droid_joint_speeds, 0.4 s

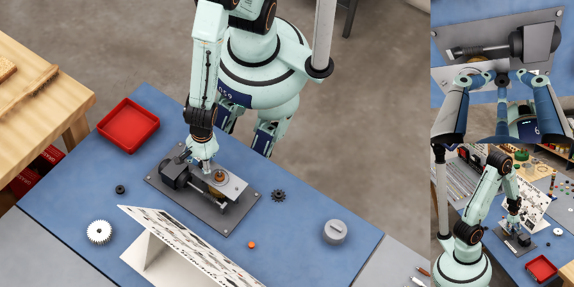R joints -15 25 129 -6 19 149, 346 99 109, 1 0 -100, -62 -79 -1, 26, tips 0 -21 147, 18 10 146, -19 11 146. Torso joints 282. Base. Camera 1095 720 1711, -43 -33 -84, -60 80 0

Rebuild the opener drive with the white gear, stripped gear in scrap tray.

[0.01, -0.01, 0.02, 0.02, -0.02, -2.20, 0.95, 0.000, 0.029, -0.017, -0.033, -0.020, -0.020, 0.036, -0.020, -0.023, 0.000, 0.000, 0.000, 0.000]
